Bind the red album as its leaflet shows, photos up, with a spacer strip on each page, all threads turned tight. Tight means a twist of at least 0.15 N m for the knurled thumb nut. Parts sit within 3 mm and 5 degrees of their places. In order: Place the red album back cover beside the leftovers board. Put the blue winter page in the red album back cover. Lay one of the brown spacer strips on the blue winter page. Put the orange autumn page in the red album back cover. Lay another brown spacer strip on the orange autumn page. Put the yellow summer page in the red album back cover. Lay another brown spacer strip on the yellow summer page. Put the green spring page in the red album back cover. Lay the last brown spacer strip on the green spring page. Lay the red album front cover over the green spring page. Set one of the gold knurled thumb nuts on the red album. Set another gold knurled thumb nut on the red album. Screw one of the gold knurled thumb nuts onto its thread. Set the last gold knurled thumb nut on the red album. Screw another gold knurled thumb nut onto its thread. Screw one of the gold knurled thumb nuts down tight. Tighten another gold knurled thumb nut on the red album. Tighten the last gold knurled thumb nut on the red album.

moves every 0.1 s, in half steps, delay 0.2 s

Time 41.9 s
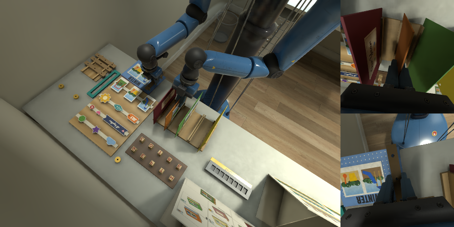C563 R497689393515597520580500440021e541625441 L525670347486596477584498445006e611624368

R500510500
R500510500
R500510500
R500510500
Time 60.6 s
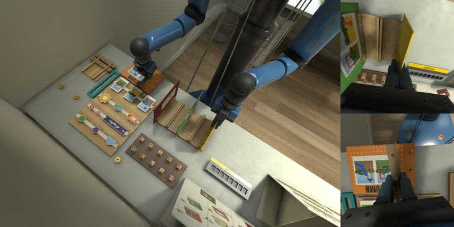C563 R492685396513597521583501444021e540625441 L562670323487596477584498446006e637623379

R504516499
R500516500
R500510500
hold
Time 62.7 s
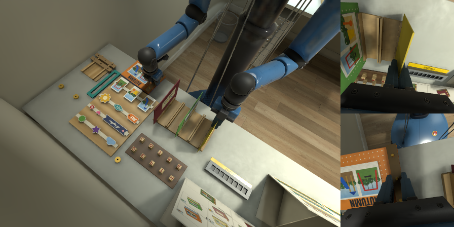C563 R497692393514597520580500440021e541625441 L562670323487596477584498446006e637623379

hold
R498500500
hold
hold
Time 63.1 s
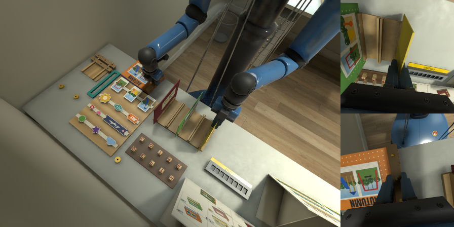C563 R497692393515597520580500440021e541625441 L562670323487596477584498445006e637623379

hold
hold
R500498502
R502498502
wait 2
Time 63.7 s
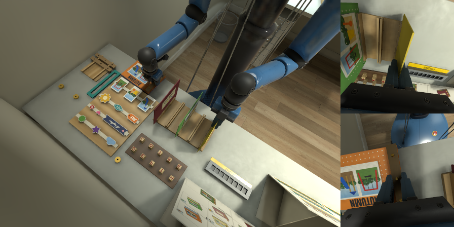C563 R497692393515597520580500440021e541625441 L562670323487596477584498445006e637623379

R500500502
hold
R498502500
hold
R500502498
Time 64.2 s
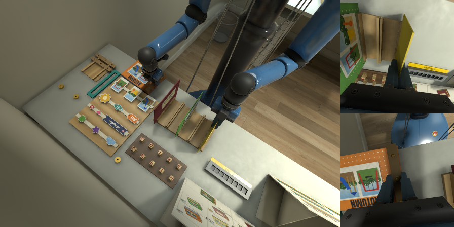C563 R497692393515597520580500440021e541625441 L562670323487596477584498445006e637623379

hold
hold
R502500500
hold
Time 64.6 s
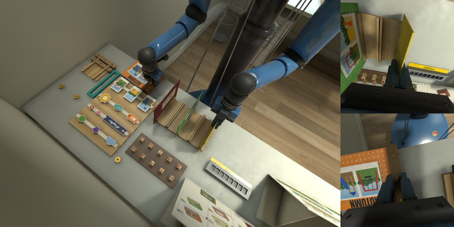C563 R497692393515597520580500440021e541625441 L562670323487596477584498445006e637623379

R500502502
R500504500
R500506500
R500508500
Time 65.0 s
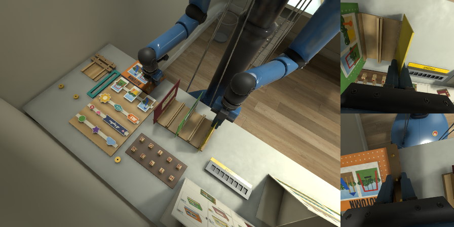C563 R497693393515597520580500440021e541625441 L562670323487596477584498445006e637623379

R498508500
R500506500
R500506500
hold
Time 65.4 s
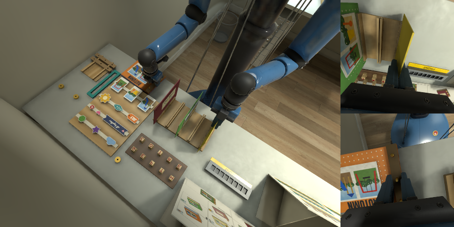C563 R497694393515597520580500440021e541625441 L562670323487596477584498445006e637623379

hold
R500500500
hold
R500500500500500500510
R500500500500500500509
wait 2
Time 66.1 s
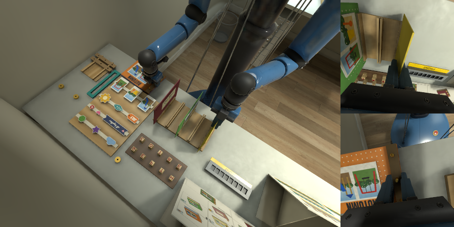C563 R497695393515597520580500440021e541625440 L562670323487596477584498445006e637623379

R500494500 L500498500
R500472500 L500488500
R496450499499498504506 L500476500
R475448490494486523500 L500464500
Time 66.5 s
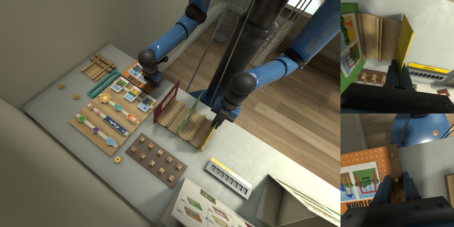C563 R497695393515597520580500440030e541625440 L562670323487596477584498445006e637623379

R451456480491474543500 L500456500
R428474470489466557500 L500450500
R413490463485464564500 L498446500502498502500
R402498457483464568500 L490440496512490514500
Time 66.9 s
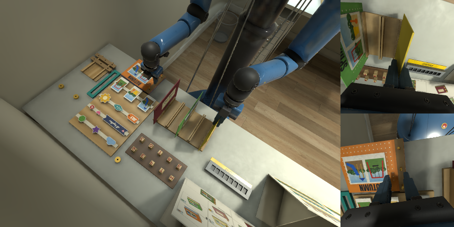C563 R492684391496599517584512448036e543625444 L562663322487596477584498446006e636623378

R396500456479464567500 L477432494524480526500
R398496455477462565500 L456422495534470538500
R406488456475460563500 L437416502539466545500
R421482461474458559500 L425418512542466539500
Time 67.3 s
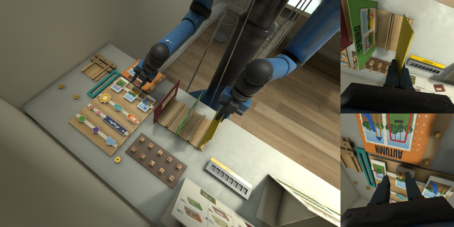C563 R471683382448585497581548466036e547624449 L560649322478596484587512453006e631624377

R437476467475456553500 L421424523543468532500
R453474478476456549500 L419430535547470524500
R467472490476456547500 L417440549550474514500
R481472503474456544500 L416450557554476507500
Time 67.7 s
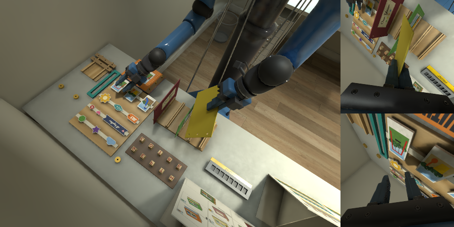C563 R453679373424553463563575478036e550624450 L544632324452588504587548486006e620625368

R493466517475456540500 L419464564557478497500
R503462529477458539500 L422474568559480487500
R515460541480458537500 L426486567556482479500
R525456555480458537500 L430498566554482470500
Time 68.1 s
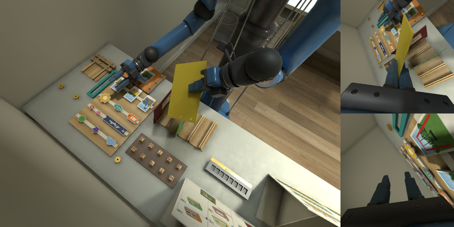C563 R448673373429519432542588480036e551624448 L526621336445579527583551523006e608623359

R534454562480456537500 L437506565553484464500
R542448566479454539500 L443516562549484460500
R548442567481452541500 L446524556546484455500
R549444557487448544500 L451534551547484449500
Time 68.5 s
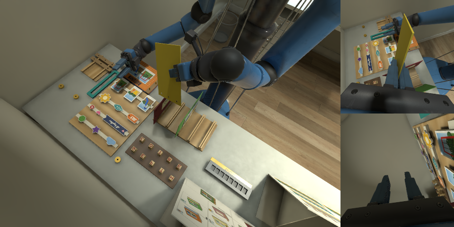C563 R454664384454490412524594477036e546625444 L511619350456573552586517549006e595619354

R548452542491446543500 L456542545546486443500
R535464520493452531500 L463550540545486438500
R520476501496464522500 L470552534543484438500
R509486495498480512500 L477552529541484438500
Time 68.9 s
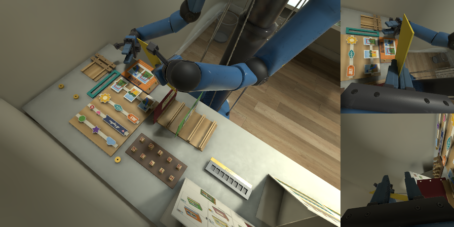C563 R465652397500472404502596472036e529623446 L499627362478562575573459555006e580612350

R505494497 L484550526539484436500
L488542526535482435500
L491534529531484438500
L491522527524488451500
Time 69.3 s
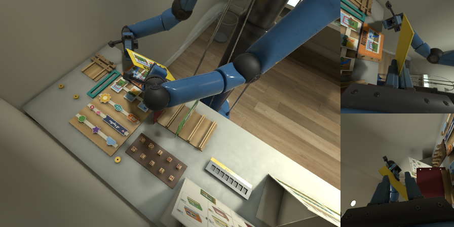C563 R467650397514471405499596471036e525623446 L494637368493544589542420543006e572607347

L492512521516492464500
L496504512507496481500
hold
hold
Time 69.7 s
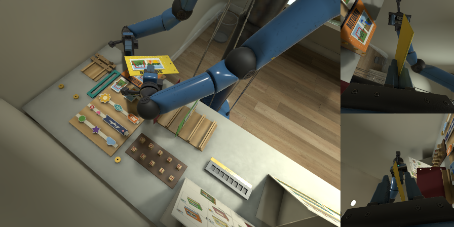C563 R467650397514471405499596471036e525623446 L492642373498527596502404527006e563600346

hold
hold
hold
L502500500
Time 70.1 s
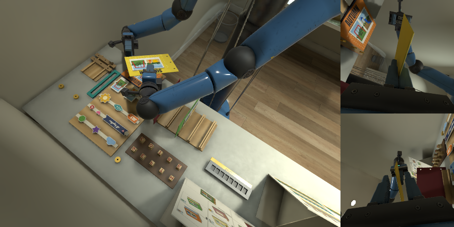C563 R467650397514471405499596471036e525623446 L492642374498527596501404527006e563600346

hold
hold
hold
R507492481
R512484463500502500500
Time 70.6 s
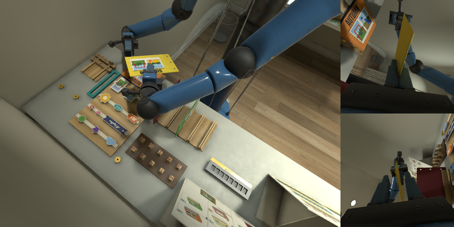C563 R467650397514471405499596471036e525623446 L493642374498527596502404527006e564600346

R513484456
R509486461500500500464
R504492476
L500500500
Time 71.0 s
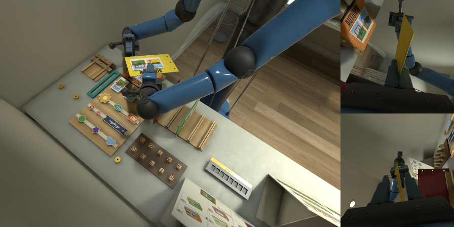C563 R469647390514471405499596471036e530624444 L493642374498527596502404527006e564600346

hold
hold
hold
hold
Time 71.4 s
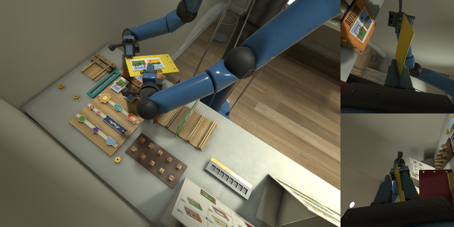C563 R469646387514471405499596471013e531624444 L493642374498527596502404527006e564600346

hold
L500500500500500500530
hold
hold
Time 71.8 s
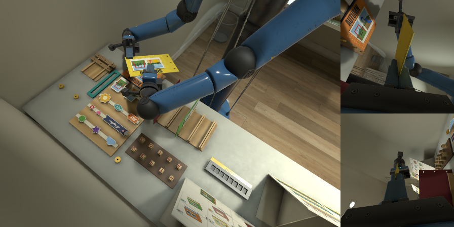C563 R469646387514471405499596471001e531624444 L493642373498527596501404527006e564600346

hold
hold
hold
L501498494
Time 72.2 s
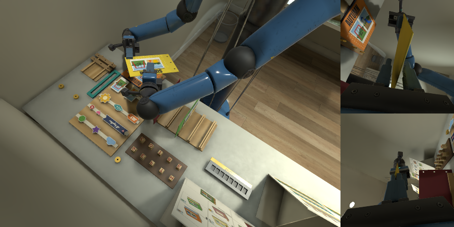C563 R469646387514471405499596471001e531624444 L492642373498527596501404527036e564600346

L502488466
L501480433
L503478423
R500502502500504498500 L503484436498500502540
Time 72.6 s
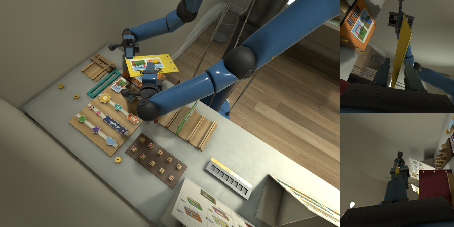C563 R469646387514471405499596471001e531624444 L493641370498527596501404527036e563599344

R498520524502514498500 L506510477486508510540
R497540554506528499500 L511538518472518520540
R497562581511544496500 L515562547459526530540
R498578597513554494500 L517574558447530536538
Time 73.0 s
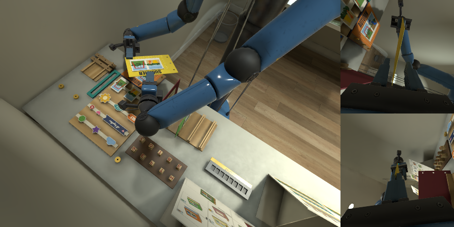C563 R469648389509472404498596472001e532624444 L493639358499531595505405531042e560593337

R498580607515558494500 L519580558443532539500
R498578609517560495500 L519580554443532539500
R496578609517560495500 L518578552445532540500
R495578605517558493500 L516574551444532541500
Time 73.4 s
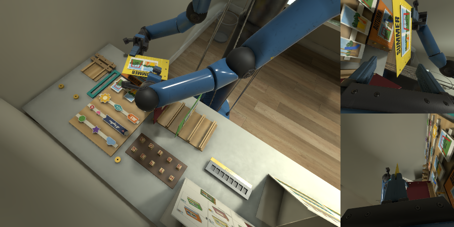C563 R468666413467484407492599485001e545625443 L497657371506569572541432561094e571608354

R497570577516550490500 L516570549445532540500
R498556546513538492500 L515564547447530538500
R499532520509522495500 L512548536458524532500
L510532526472518522500
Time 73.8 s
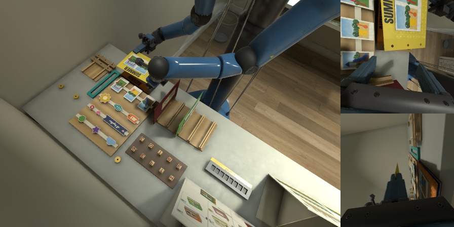C563 R467682432433497426494600500001e548624440 L501673381495593537571477566094e585617367

R500502500 L504518511486508512500
L502506502
R498500500 L500500500500500500500
hold
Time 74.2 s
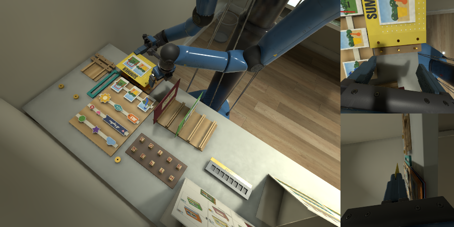C563 R467685433428499431496600504001e548624439 L502679386484597521580500560094e591620371

R502498498
R514500490
R523502484
R523504482
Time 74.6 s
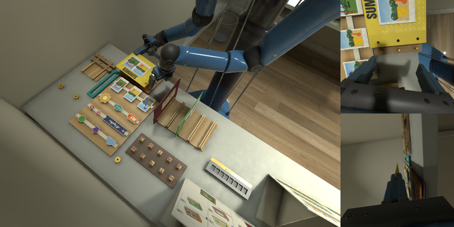C563 R467685433428500431496600504001e549624439 L502679386484597521580500560094e591619371

R519506485498500502500
R509508493
R502508498
hold
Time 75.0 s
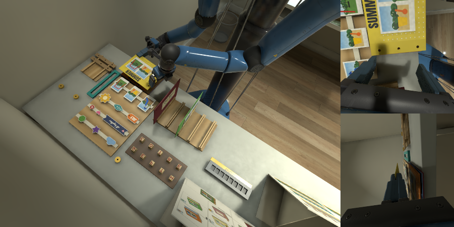C563 R472686429428499431495600503001e551624437 L502679386484597521580500560094e591619371

hold
hold
hold
hold
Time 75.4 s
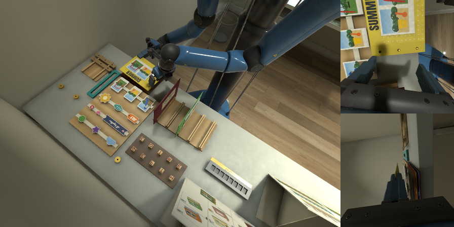C563 R472687429428498431495600503001e550624438 L502679386485597521580500560094e591619371

R502502502500500498500
R502506502
R502508502
R500508500 L500500500
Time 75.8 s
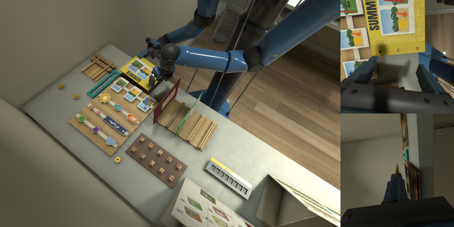C563 R472687430428499431496600503001e550624438 L502679386484597521580500560094e591619371

R500512500
R502514500502500500500
R502510500506500503500
R500506498507500505500
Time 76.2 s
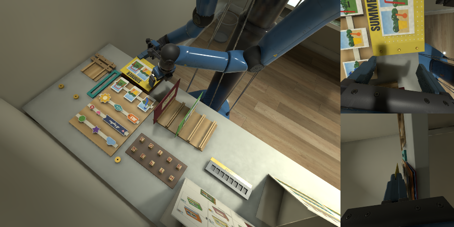C563 R472689430428499431496600503001e548624439 L502679386485597521580500560094e591619371

R500502500505500505500
hold
hold
R500500500500500500511
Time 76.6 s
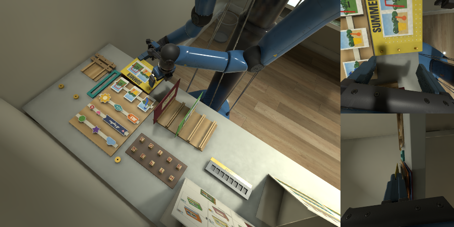C563 R472691430428500431493600507001e547624440 L502679386484597521580500560094e591619371

hold
hold
hold
hold
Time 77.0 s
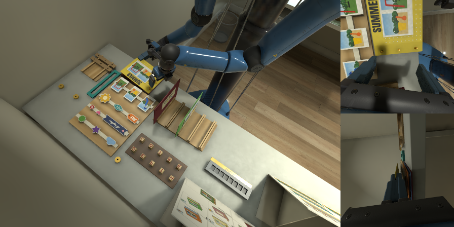C563 R472691430428499431493600507008e547625440 L502679386485597521580500560094e591619371

hold
R504500503
R515500517
R527500533
R530498539
